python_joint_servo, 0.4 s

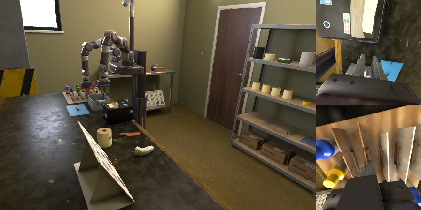R joints -6 57 32 90 -2 1 -82, 394 -156 937, 0 0 -100, 100 -1 0, 2. L joints 35 39 19 106 -1 16 -125, 358 396 1081, 0 0 -100, 100 -1 0, 22. Torso joints 953. Base. Camera 833 2115 1622, -48 -81 -33, -87 49 5
right.servo_j([-0.098, 0.992, 0.559, 1.570, -0.043, 0.015, -1.424])
right.gripper.move(0.002)
left.servo_j([0.607, 0.673, 0.331, 1.853, -0.010, 0.282, -2.181])
left.gripper.move(0.022)
torso.move(0.953)
base.move(0.000, 0.000, 0.000)

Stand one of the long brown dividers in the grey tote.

right.servo_j([-0.098, 0.910, 0.556, 1.638, -0.038, 0.033, -1.429])
right.gripper.move(0.000)
left.servo_j([0.608, 0.672, 0.332, 1.855, -0.009, 0.281, -2.182])
